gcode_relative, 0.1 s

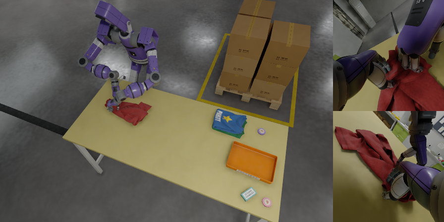R 437 36 20, 0 -1 -100, 91 42 0, 32, tips 15 23 124, 21 70 125, 4 70 125, -12 71 121. L 547 51 33, 0 0 -100, -25 97 0, 30, tips 15 -24 124, 21 -70 125, 4 -69 125, -12 -70 122. Base. Camera 1372 909 1432, -54 -25 -80, -36 93 -5

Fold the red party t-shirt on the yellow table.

T1 G91 G1 X0.0 Y0.3 Z-0.6 A0.0 B0.0 C0.0 S29.9
T1 M100 (thumb) -0.1 1.9 -0.7
T1 M100 (index) 0.0 -1.3 -0.1
T1 M100 (middle) 0.0 -2.3 -0.1
T1 M100 (ring) 0.0 -2.0 1.0
T2 G91 G1 X0.0 Y0.0 Z0.0 A0.0 B0.0 C0.0 S27.7
T2 M100 (thumb) -0.2 -2.1 0.0
T2 M100 (index) 0.3 2.4 0.0
T2 M100 (middle) 0.0 1.9 0.0
T2 M100 (ring) 0.0 2.9 0.0
